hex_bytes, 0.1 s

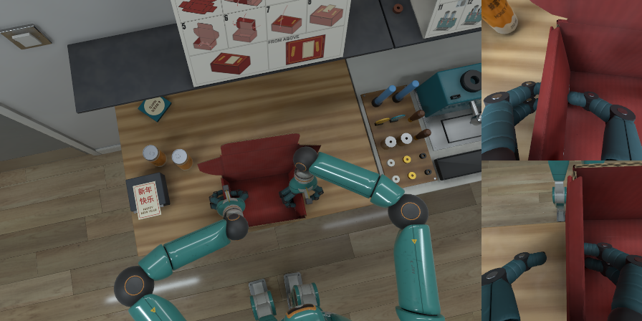R 206 1156 66, 9 87 -48, -98 -1 -19, 47, tips 0 -30 129, 12 31 130, -12 39 129. L -48 1157 96, -14 87 48, 98 3 22, 20, tips 0 16 128, 12 -21 134, -12 -22 131. Base. Camera 1193, 0 98 18, 100 0 0

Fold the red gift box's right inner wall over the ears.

7DB8037CA7F873B807ACD8008008008007F37F98007E87FF7F68077DB7EF7DB80E9618008308018007F07EF8007E27F4800800800
